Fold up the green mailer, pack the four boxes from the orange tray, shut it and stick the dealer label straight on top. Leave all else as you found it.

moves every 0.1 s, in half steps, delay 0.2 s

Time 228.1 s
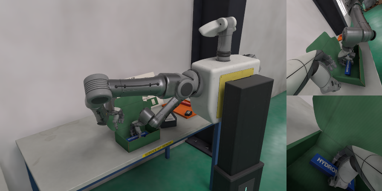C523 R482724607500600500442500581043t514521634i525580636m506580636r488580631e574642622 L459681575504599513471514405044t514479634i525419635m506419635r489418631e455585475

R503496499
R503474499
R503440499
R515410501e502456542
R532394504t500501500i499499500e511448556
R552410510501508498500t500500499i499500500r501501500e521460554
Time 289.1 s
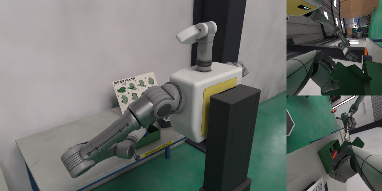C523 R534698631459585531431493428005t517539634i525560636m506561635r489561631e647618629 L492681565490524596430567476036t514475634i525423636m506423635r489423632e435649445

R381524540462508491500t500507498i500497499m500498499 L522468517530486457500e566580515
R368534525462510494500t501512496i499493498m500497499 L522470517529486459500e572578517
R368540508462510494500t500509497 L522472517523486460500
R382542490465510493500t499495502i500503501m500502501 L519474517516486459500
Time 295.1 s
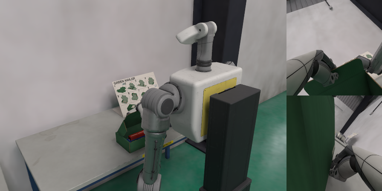C523 R474715626475595482423469444003t517541634i524560635m506560635r489561631e578642625 L494668593476557579534581452000t518454632i523440635m506441634r489442631e503694462

Lt501478489
L504504491508498506500t501478490e488496489
L510514480522498517500t501478490e470492470
L518524473532500524500t501478490e448488463
L521532473535502527500t500478490e425484476
L519534479536502525500t500478489r500504499
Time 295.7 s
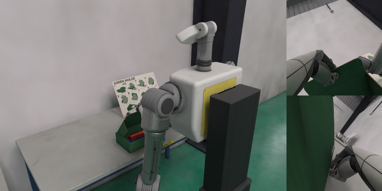C523 R474715626475595482423469444003t517541634i524560635m506560635r489561631e578642625 L495669592472550582530586458000t518454632i523440635m506441634r489441631e500694459

L516536482535502524500t500478489
L514536485531502521500t500479489
L513538487527502521500t500479490i499519491r500504498
L510538490524502518500t500479490
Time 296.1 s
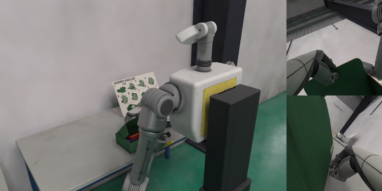C523 R474715626475595482423469444003t517541634i524560635m506560635r489561631e578642625 L498674587465523591514597481000t518453632i523440635m506441634r489442631e486690457

L507538490522502517500t500479490
L505538494521502516500t500479490
L503538500522500517500t500479490
L497538508522500517500t500479490
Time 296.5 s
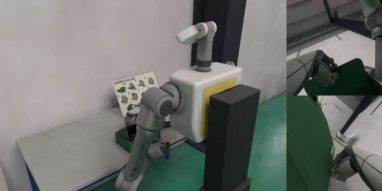C523 R474715626475595482423469444003t517541634i524560635m506560635r489561631e578642625 L500681585464501593501600499000t518454631i528440635m506441634r489442631e480689462

Ri501501500 L489538517519500517500t500479491i493520491
L481536525515500514500t500480491
L475534533510500510500t502479490i493517493
Ri502501501 L475526533505500506500t502480490r500505498
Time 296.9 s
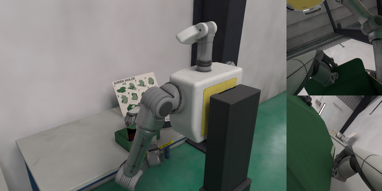C523 R473714627475595482422469445003t517541634i524560635m506560635r489561631e577642625 L501687585466482592490598515000t518452631i529439635m507440634r488441631e480689471

R504498488i502502501 L484514521t502477488i495515493
Ri502502501 L494504508t503475487i498514494
Ri502502501 Lt503474487i498513495
Lt503474487i497512495r501506498
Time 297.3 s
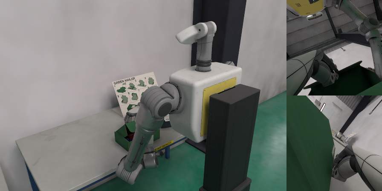C523 R473714627475595482422469445003t517541634i524559635m506560635r489561631e577642625 L497692589467474591484596521000t518455633i524441635m507438634r488438632e480689479

L495502506495500496500t502479490i498509496m499507498r501505498
L494502508490500493500t501485494i499506498m500505499
L493502510486500489500t500491497i500504499m500503499r500503499
Ri502503500 L493504510483500487500t500498500i499501500m500502500r500501500
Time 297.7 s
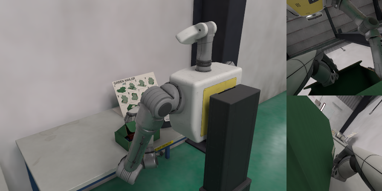C523 R473714627475595482422469445003t517541634i525559636m506560635r489561631e577642625 L497692589467475591484596521000t518455633i525441635m507437634r489437632e480689479

L494504508481500485500t500500499i499500500m500501500r499501500
L494506508481500485500t500499499m500502499r499501500
Ri502504501 L495506506481500485500t501496498r500504499
L495508506481500485500t501496498m500504498r500504499
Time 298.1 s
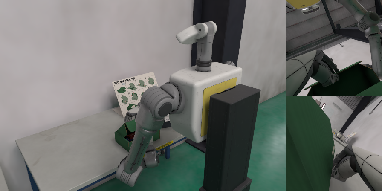C523 R473714627475595482422469445003t517541634i525559635m506560635r489561631e577642625 L496692590464485592490599512007t517459634i525438636m507433636r489433633e480689475

L496508505481502485500t501497498i500498499m500503498r500503498
Ri502504502 L495508506481502485500t500502499i500493499m499500498r500500498
L496510505482502484500t500499498i500495499m499503497r500503498
L496510505482502484500t500502499i500493500m499501498r499503497
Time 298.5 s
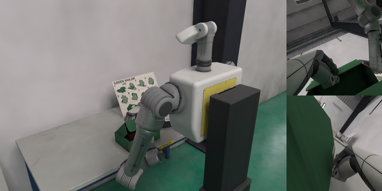C523 R473714627475595482422469445003t517541634i525559635m506560635r489561631e577642625 L496693591463498593498600501015t516464634i525438635m507429636r489428633e480689471

L499508502479502484500t500502499m499502498
L500508500479502484500t499506500i500493501m499495500r500503497
L501510498479500484500t499506501i500496501m500494501
Ri501503500 L501510496481500485500t499507501i500494500m500492501r500497500
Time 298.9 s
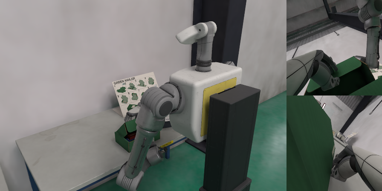C523 R473714626475595482422469445003t517541634i526560636m506560635r489561631e578642625 L496695591463512592507599490022t516467633i525430635m506429634r488426631e481690466

L504512495482500484500m501495501
Ri500503500 L504512495482502484500t499505500i500494500m500494501r500493501
L507514490479502484500i500497500m500497501r500496501
L514518478473500479500t499505500i500495500m500494501r500493501
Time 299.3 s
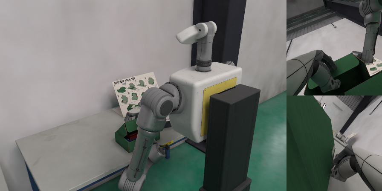C523 R474714626475595482423469445003t517541634i526560635m506560635r489561631e578642625 L496698590465528590517596477037t514475634i525424635m506420634r488424630e484690461

L525518464467500475500i500497500m500497501r500497501
L534504455465500473500t499506500i500495500m500493500r500494500
L538482451468500476500t500503500i500497500m500497500r500497500
Ri500501501 L540454448470498477500t499505500i500495500m500493500r500495500e618498444
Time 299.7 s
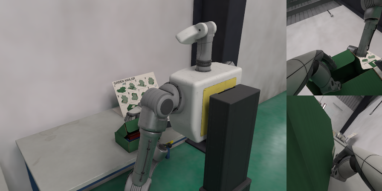C523 R474715626475595482423469445004t517541634i525561635m506560635r489561631e578642625 L499702586471549582530587460047t514480634i525418635m507414635r488417631e492691453

L530430455470498477500t500502500i500497500m500496500r500498500e603498470
Ri500499500 L514410478467498475500t499505500i500495500m500494500r500495500e542508524
L502404497462498474500t500503500i500497500m499500500r500497500e467518586
Ri500498499 L498410506459500471500t499505500i500495500m500498500r500495500e429520632
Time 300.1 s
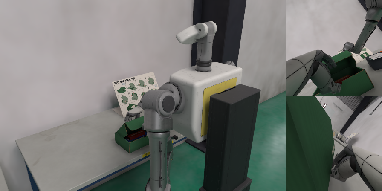C523 R474714626475595482423469445004t517541634i525563636m506560635r489561631e578642625 L507695576481570569544569442058t513485634i525414635m507408635r488413631e514691441

L497428508458502473500i500497500m500501500r500498500e425514651
L496456512459500478500t499505500i500496500m500497500r500496500e432502649
Ri500499500 L490478520458498483500t500502500i500498500m500499500r500498500e453494640
L476492535459498484500t499504500i500496500m500497500r500495500
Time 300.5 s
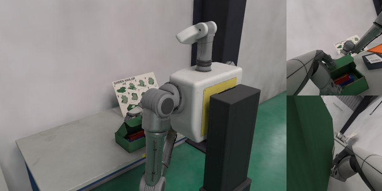C523 R473715626475595482423469445003t517541634i525561635m506560635r489561631e578642625 L507679576498588548555541427066t512489634i525409635m507406635r488408631e504694462

L464496551459498484500t500502500r500497500
L453496565461498485500t499504500i500496500m500497500r500496500e465466632
L446498574461498485500t500502500i500498500m500499500e427448628
L436498584462500484500t499504500i500496500m500496500r500496500e397430618
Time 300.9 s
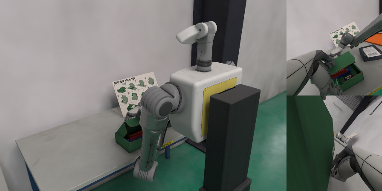C523 R474714626475595482423469444003t517541634i525560636m506560635r489561631e578642625 L503677582510597522558512420073t511493634i525405635m506404635r488404631e498692489

L440500575468498486500m500493501r500494500e404430593
L464498543483498492500m500496500e441456551
hold
L501496496m500501500
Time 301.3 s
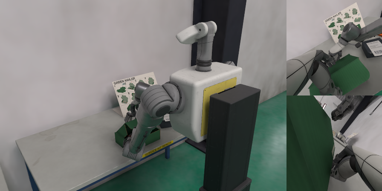C523 R474715626475595482423469445003t517541634i525560635m506560635r489561631e578642625 L492677597521598495558484420080t511497634i525401635m507400635r488400631e482680512

hold
L500504497506500505500t500498500i500503500m500503500r500503500e488502486
L502516491522498517500t500498500i500502500m500501500r500504500e464508452
L505526484537498528500t500490501i500506501m500503500r500506500e461518422
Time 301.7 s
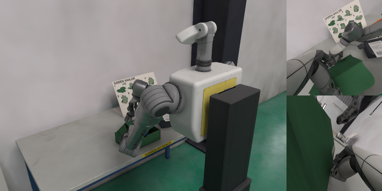C523 R474714626475595482423469444003t517541634i525560635m506560635r489561631e578641625 L491677598521597494559482421082t511498634i525400635m507400635r488399631e479678514

L510534477544498531500t500499500i500502500r500502500e476528406
L514536478543500530500t500497500i500505500m500505500r500504500
L515540481539500528500m500505500r500505500
L512536484533500523500t501495500i500504500m500505500
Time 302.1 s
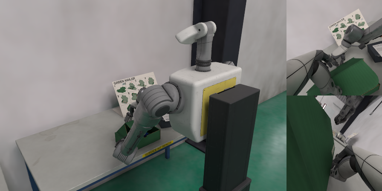C523 R474715626475595482423469444003t517541634i525560635m506560635r489561631e578642625 L491681597505599514560508421072t512492635i525405636m506403635r488404631e474681502

L508530489524500518500t501492500i500505500m500505500r500505500
L505520494517502513500t502490500i500505500m500505500r500505500
L504516495516502509500t500497500i500505500m500505500r500505500
L504518495517500511500t499504500i500505500m500505500r500505500
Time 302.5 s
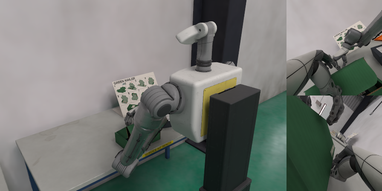C523 R474714626475595482423469444003t517541634i525560635m506560635r489561631e578642625 L493688595489593536557536426065t512490634i525409636m506409635r488409631e475686487

L504518495517500513500i500505500m500505500r500505500e499502472
L505522494519500515500i500505500m500505500r500505500e497502470
L504526491519500515500i500505500m500505500r500504500e500502467
L507530488519500515500t500491500m500501500r500504500e504504465
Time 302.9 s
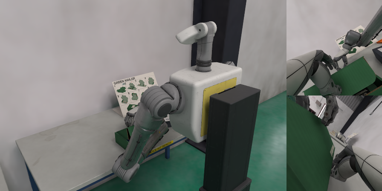C523 R474714626475595482423469444003t517541634i525560635m506560635r489561631e578642625 L493691595482587546553548430059t512491634i525416636m506415636r489416631e475687480

Ri499501500 L508536486519500515500t501491500e505504466
L511540486519502515500t501490499i500502499m500500499r500503500e504504468
L511542486517502511500t500493499i500502499m500502499r500503500e504502475
L510536487512502507500t500493499i500505499m500505499r500505500e502500484
